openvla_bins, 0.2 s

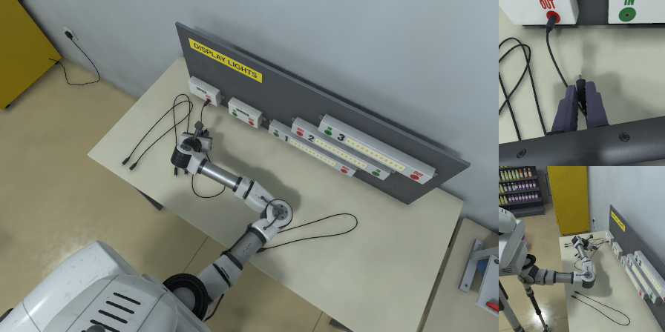R -177 -127 1207, 19 -42 89, 97 21 -10, 12. Base. Camera 1116, -1 -41 -91

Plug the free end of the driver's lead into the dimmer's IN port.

160 113 132 128 142 158 0 128 128 128
